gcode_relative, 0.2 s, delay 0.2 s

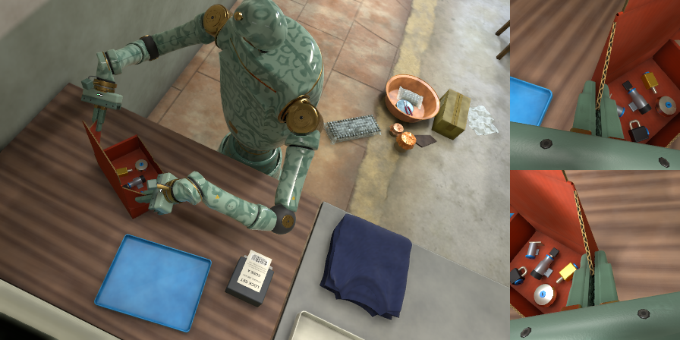R 615 -149 179, 57 53 -63, 68 -74 0, 3. L 612 145 178, 56 -51 -65, -68 -74 0, 2. Base. Camera 746 609 1226, -41 -30 -86, -80 58 18

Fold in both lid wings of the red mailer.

T1 G91 G1 X-4.0 Y5.8 Z-1.0 A0.1 B-0.4 C-8.2 S5.4
T2 G91 G1 X-3.7 Y-5.9 Z0.5 A0.0 B-0.1 C8.1 S4.5
